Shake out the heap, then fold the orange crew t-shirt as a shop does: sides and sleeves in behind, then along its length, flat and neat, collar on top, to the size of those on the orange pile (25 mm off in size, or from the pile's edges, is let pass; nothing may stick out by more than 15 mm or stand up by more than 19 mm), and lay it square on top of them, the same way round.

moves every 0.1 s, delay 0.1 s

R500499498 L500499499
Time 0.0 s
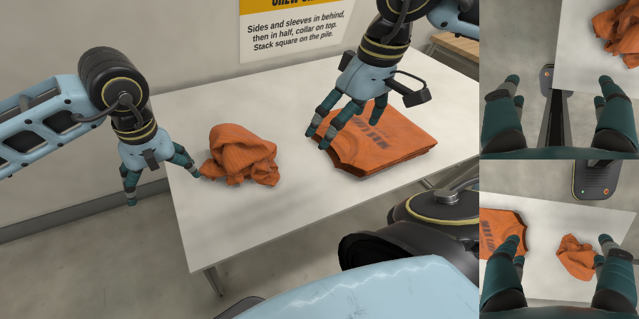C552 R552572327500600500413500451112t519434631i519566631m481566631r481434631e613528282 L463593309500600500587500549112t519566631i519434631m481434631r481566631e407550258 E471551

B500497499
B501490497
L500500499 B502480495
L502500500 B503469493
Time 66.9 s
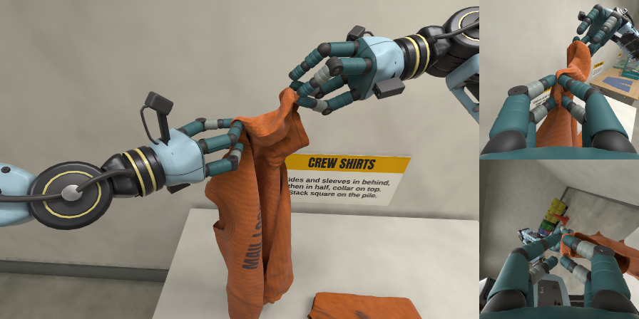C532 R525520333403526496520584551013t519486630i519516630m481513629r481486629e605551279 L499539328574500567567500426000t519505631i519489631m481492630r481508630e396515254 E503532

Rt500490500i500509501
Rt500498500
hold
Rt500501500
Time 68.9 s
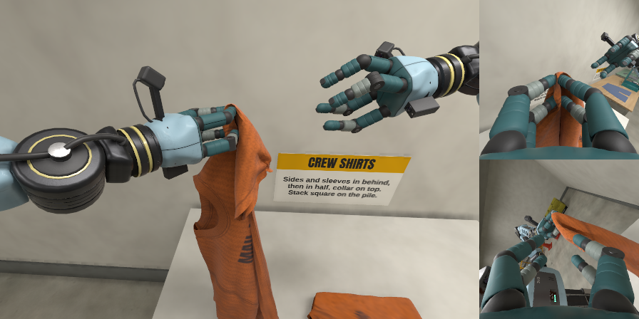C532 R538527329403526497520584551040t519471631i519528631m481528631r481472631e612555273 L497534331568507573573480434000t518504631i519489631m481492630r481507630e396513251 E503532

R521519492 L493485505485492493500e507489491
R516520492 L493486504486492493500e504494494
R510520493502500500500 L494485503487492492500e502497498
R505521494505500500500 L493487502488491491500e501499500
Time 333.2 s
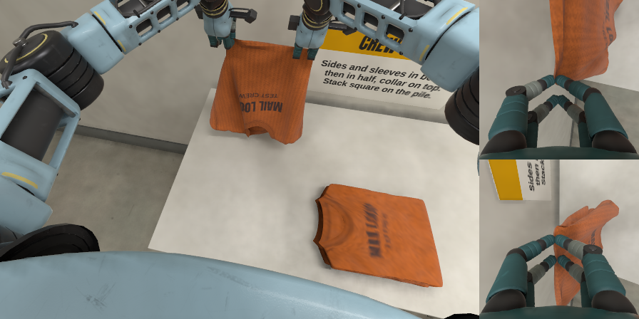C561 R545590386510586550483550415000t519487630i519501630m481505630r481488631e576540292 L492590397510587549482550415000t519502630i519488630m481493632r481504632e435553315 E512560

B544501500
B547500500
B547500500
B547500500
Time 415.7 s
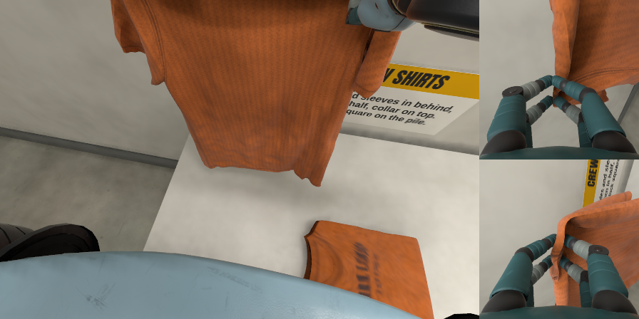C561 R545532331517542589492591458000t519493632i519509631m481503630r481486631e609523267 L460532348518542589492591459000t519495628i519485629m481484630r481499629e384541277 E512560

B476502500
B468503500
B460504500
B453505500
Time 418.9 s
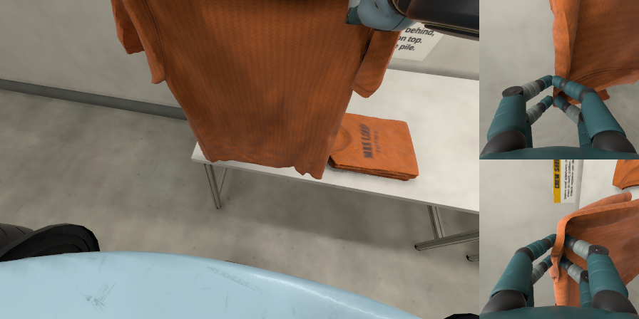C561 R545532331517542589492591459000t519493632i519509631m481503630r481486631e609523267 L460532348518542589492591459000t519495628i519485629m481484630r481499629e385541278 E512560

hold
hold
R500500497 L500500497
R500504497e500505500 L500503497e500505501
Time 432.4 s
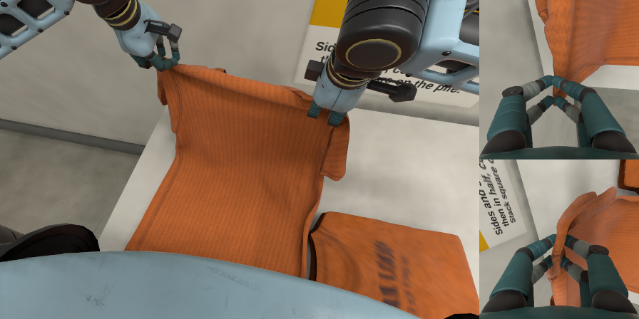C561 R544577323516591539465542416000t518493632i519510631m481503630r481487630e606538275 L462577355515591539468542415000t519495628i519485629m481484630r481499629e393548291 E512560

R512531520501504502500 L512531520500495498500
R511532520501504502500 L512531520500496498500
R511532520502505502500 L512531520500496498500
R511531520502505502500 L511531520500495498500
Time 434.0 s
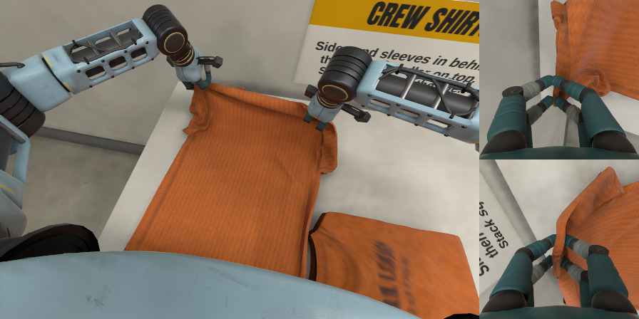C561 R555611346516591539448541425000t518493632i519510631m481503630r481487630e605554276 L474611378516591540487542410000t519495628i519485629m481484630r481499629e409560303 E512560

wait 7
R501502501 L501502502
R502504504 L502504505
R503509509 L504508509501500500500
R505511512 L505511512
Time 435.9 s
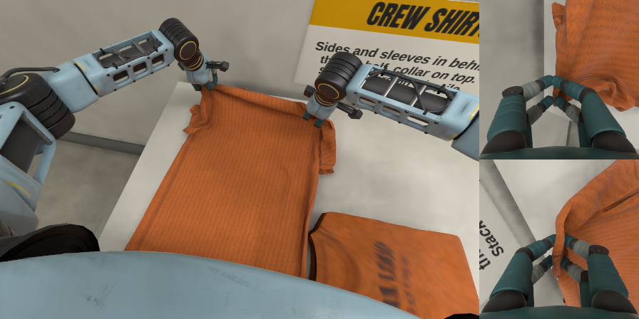C561 R558622357515591538448540425000t518493632i519510631m481503630r481487630e600558279 L477622388516589542488544411000t519495628i519485629m481484630r481499629e418565307 E512560

R505515513499500501500 L505514513
R506515514 L505515513502500499500
R505515514499500501500 L505516514
R506515514 L505516514502500500500
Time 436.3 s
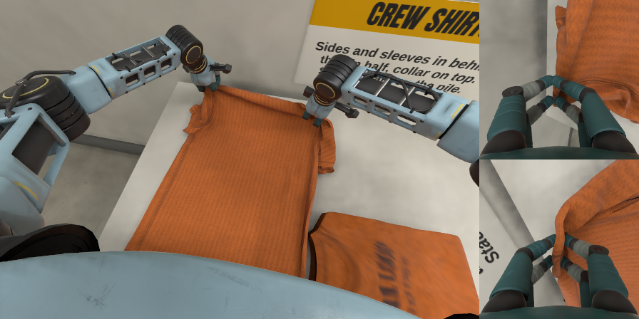C561 R560627361514592537448539424000t518493632i519510631m481503630r481487630e597561281 L479627393517588543488546412000t519495628i519485629m481484630r481499629e424567308 E512560

R505516513499500501500 L505515513502500500500
R505516513 L505515512503500500500
R504517511499500501500 L505517510
R503518509498500500500 L504518508
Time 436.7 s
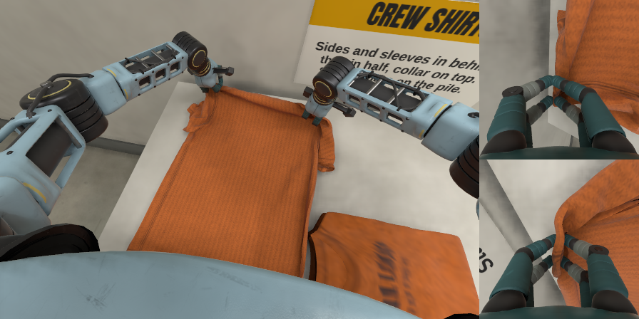C561 R561632366514592536447537424000t518493632i519510631m481503630r481487630e592563282 L481632398518588545488547413000t519495628i519485629m481484630r481499629e430569309 E512560

R503519506497500501500 L503519506500500500500
R502519503496500502500 L502519503498500501500
R501519498494500503500 L500518498496500501500
R499517493493500503500 L499516493494499502500
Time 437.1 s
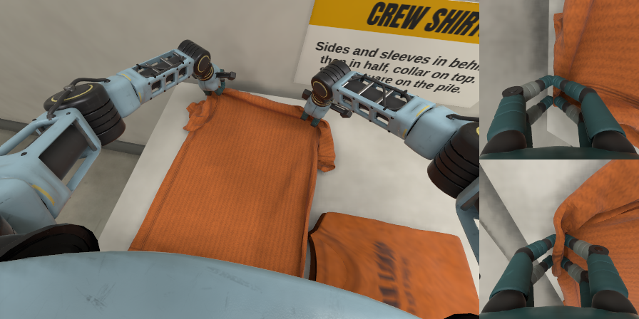C561 R562639369512594532447534422000t518493632i519510631m481503630r481487630e587566284 L482639401518588545488547413000t519495628i519485629m481484630r481499629e437572310 E512560

R497514490493500503500 L497512489494499503500
R496510489494500502500 L497508488495500503500
R498505492 L498504491497500502500
R499502495498500501500 L498502494
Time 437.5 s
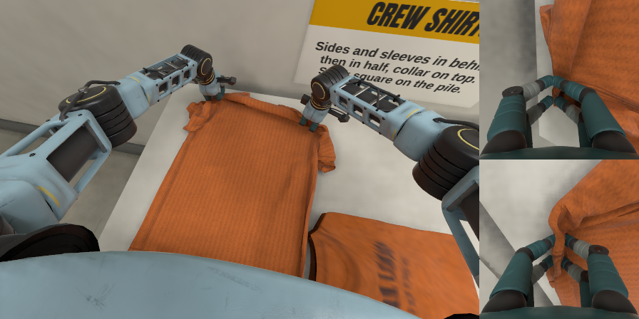C561 R561644367509596525446526420000t518494632i519510631m481503630r481487630e583569284 L481644399515591539487541410000t519495628i519485629m481484630r481499629e441573310 E512560

R500500497
hold
hold
hold
hold
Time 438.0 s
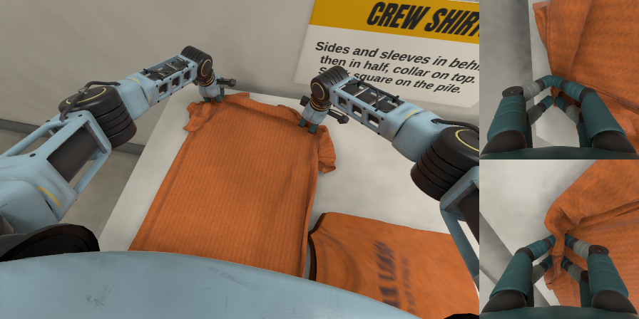C561 R561645366508597523446524419000t518494632i519510631m481503630r481487630e583569284 L481645398515591538487540409000t519495628i519485629m481484630r481499629e441573310 E512560

L500498497
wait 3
Rt500523486i500468480m500473481r500528484 L500499498r500475483
R500500498499500499500t500514491i500478487m500483488r500520489 Lt500496496i500518492m500520491r500486490
Rt500496498i500499497m500505498r500502498 Lt500515501i500502499m500504498r500508499
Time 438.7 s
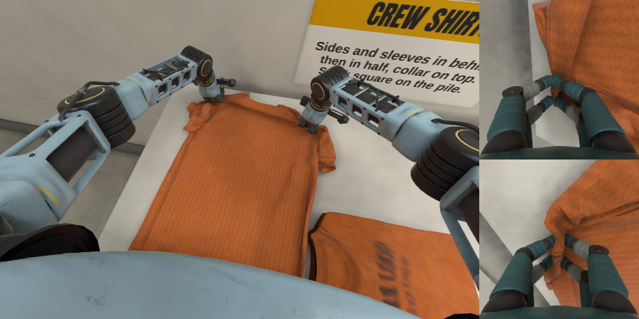C561 R561645366508597523446524419000t518494632i519510631m481503630r481487630e583569284 L481645398515591538487540409000t519495628i519485629m481484630r481499629e441573310 E512560

Rt500483500i500514500m500520501r500489501 Lt500525503i500490502m500492501r500524502
R500499499t500481500i500518500m500522501r500486501 Lt500522502i500487502m500489501r500527502
Rt500484500i500517501m500521501r500486502 Lt500518502m500488502r500522502
R502498502501500500500t500494499i500508500m500509500r500493500 L500497499m500494501r500510501
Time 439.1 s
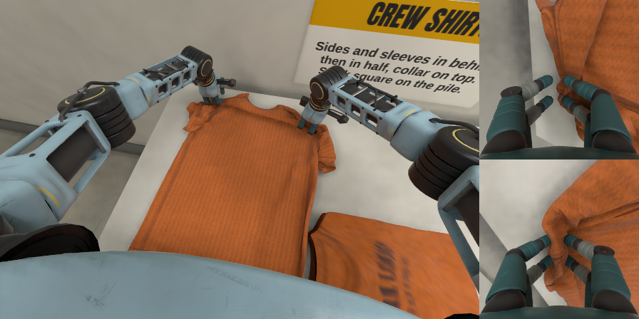C561 R561645366509597522446523419022t518480631i519518631m481517631r481481630e582569285 L481645398515591538487540409020t519516631i519480630m481480630r481517630e441573310 E512560

R504497505502500500500t500499500i500502500r500498500 L499496500r500504500
R506496509504500499500m500499500 L499495501501501499500t500503500r500503500
R507497512505500498500 L500494502
R507496514507500497500 L501493503502500499500r500501500
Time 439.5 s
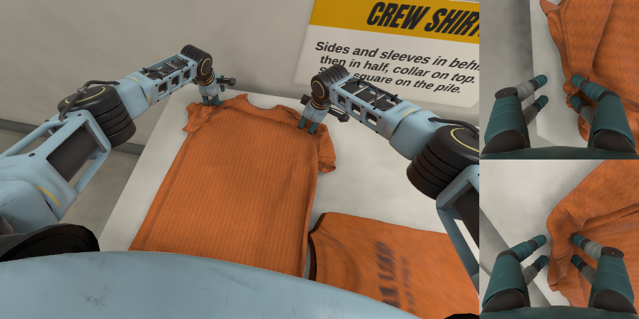C561 R562645368509597524446525420036t518474631i519526631m481526631r481474631e581569285 L481644398515591538487540409034t519525631i519475631m481474631r481526631e441573310 E512560

R508495515508500497500 L501491503503500499500r500499500
R508492515509500497500 L501487502503500499500t500499500
R508487514509500497500 L500483500503500499500
R507479512508500497500 L499478498503500499500e484491501
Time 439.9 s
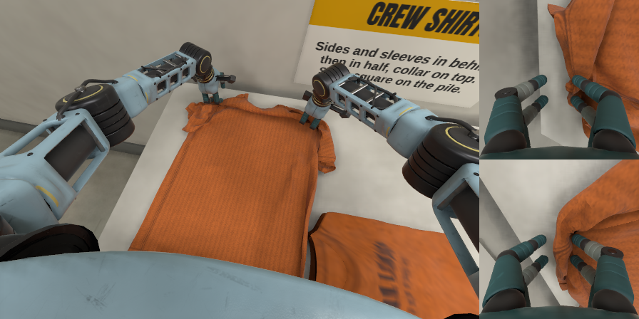C561 R565643373512594531447533422036t518474631i519526631m481526631r481474631e580569286 L481642400516590540487542410035t519526631i519475631m481474631r481527631e440572310 E512560

R506471508507500497500 L498473496503500499500
R504464500e517483500 L496467492502500499500
R502459492e523478498 L494462487
R501457482499500500500 L491460481498500500500
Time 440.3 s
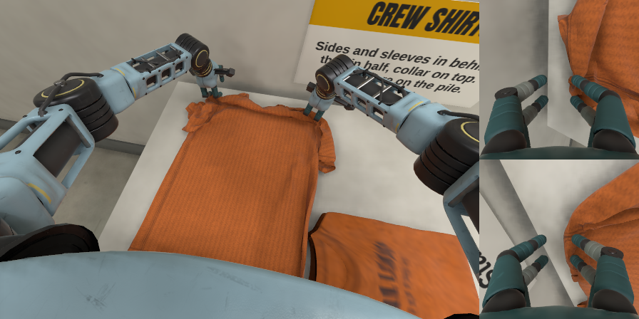C561 R567635377515591539448541425036t518474631i519526631m481526631r481474631e583565285 L481633399517588543488546412035t519525631i519475631m481474631r481526631e433569310 E512560

R501458475496500502500 L488461475496500501500
R501462468494499503500 L486465471493500503500
R500468465492500503500 L486471468491500504500
R500477467492500503500 L488479470490500504500
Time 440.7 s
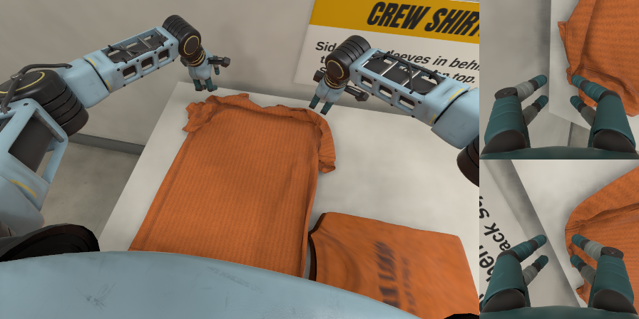C561 R567622371514592537448539424036t518474631i519526631m481526631r481474631e594558283 L477621392516590541487543411035t519525631i519474631m481474631r481526631e422564308 E512560

R499485471492500503500 L491486474492500503500
R500492481 L494493482494500502500
hold
hold
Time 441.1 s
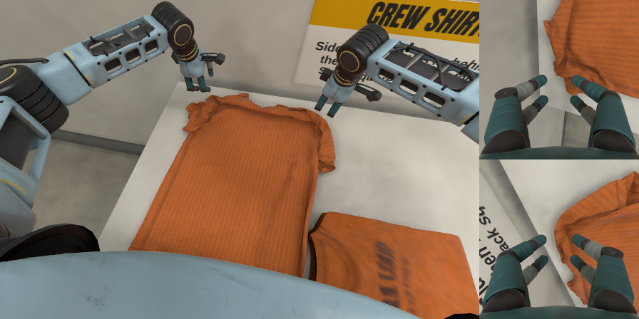C561 R567615361512595530447532421036t518474631i519526631m481526631r481474631e600555279 L474615384513593533486535407035t519525631i519474631m481474631r481526631e417562307 E512560

R500500498
hold
hold
hold
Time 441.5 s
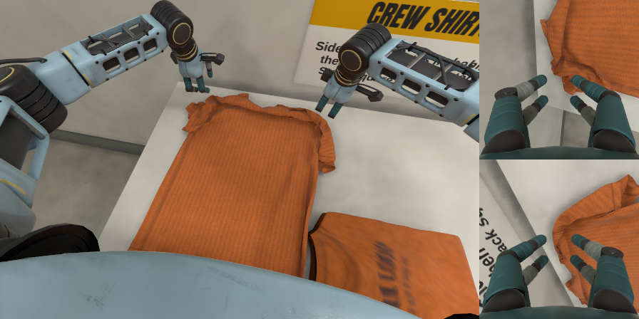C561 R567615360511595529447530421036t518474631i519526631m481526631r481474631e601555279 L473615383512594532486533407035t519525631i519474631m481474631r481526631e416561307 E512560

hold
B494501500
B482503500
B469505500
B458507500
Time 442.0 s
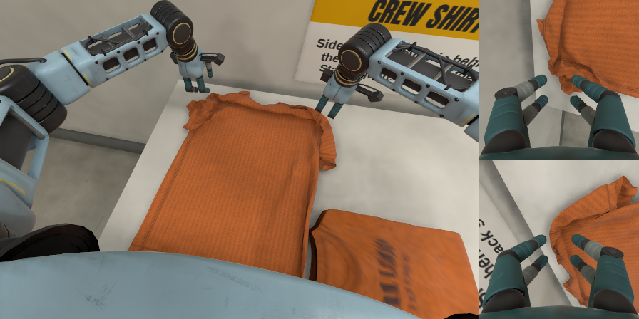C561 R566616359511595528447530421036t518474631i519526631m481526631r481474631e600555278 L473616382512594531486533407035t519525631i519474631m481474631r481526631e416561306 E512560

B449509501
B441510501
B436510500
B434510500
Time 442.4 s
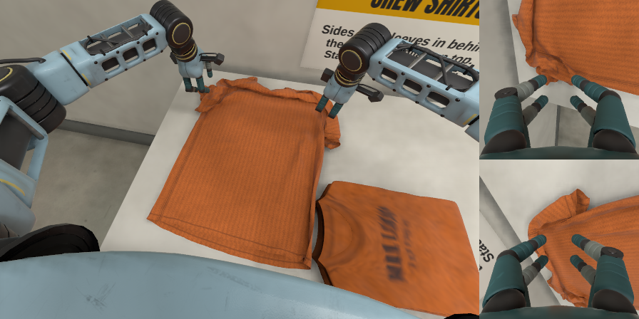C561 R567615360511595529447530421036t518474631i519526631m481526631r481474631e602555282 L473615383512594532486533407035t519525631i519474631m481474631r481526631e417561310 E512560

B435511501
B439510501
B445509500
B453508500
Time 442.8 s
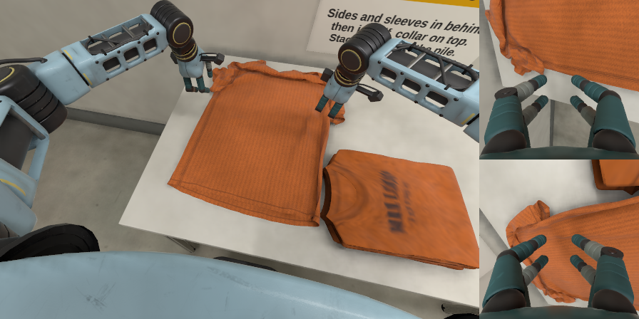C561 R567615361511595529447530421036t518474631i519526631m481526631r481474631e602555283 L473615383513594532486533407035t519525631i519474631m481474631r481526631e418562311 E512560

B463506500
B476504500
B489502500
hold
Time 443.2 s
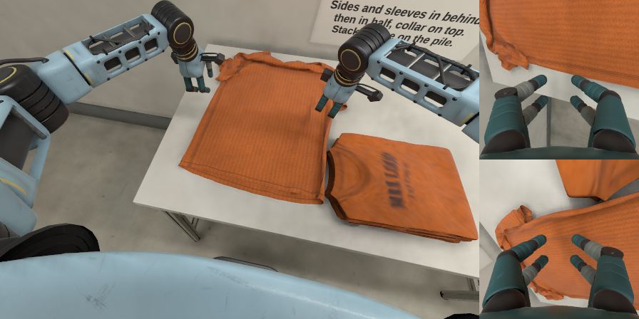C561 R567615361511595529447530421036t518474631i519526631m481526631r481474631e601555282 L474615384513594532486533407035t519525631i519474631m481474631r481526631e418562309 E512560

hold
hold
hold
hold
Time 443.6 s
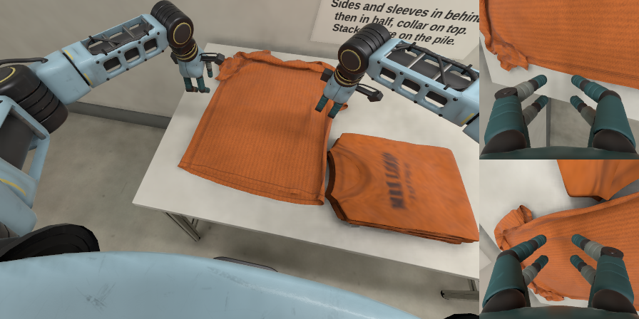C561 R567616360511595529447530421036t518474631i519526631m481526631r481474631e600555278 L473616383512594531486533407035t519525631i519474631m481474631r481526631e417561306 E512560

hold
hold
hold
hold
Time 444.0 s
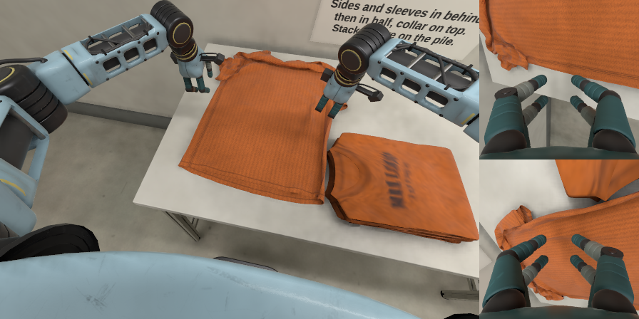C561 R567615360511595529447530421036t518474631i519526631m481526631r481474631e600555279 L473615383512594532486533407035t519525631i519474631m481474631r481526631e417561307 E512560

hold
hold
hold
R497500491499499500500 L500500491499500501500
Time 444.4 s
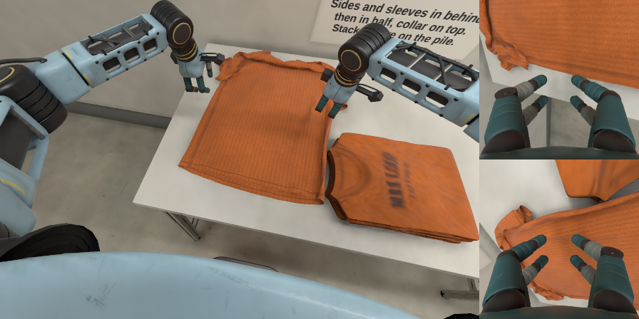C561 R567615360511595529447530421036t518474631i519526631m481526631r481474631e601555279 L473615383512594532486533407035t519525631i519474631m481474631r481526631e417561307 E512560

R493500482498498501500 L500500481497501502500
R488501470496496501500 L499502468496502503500
R485502462494494502500 L498503459494502503500
R483504458493494502500 L498507455493503504500
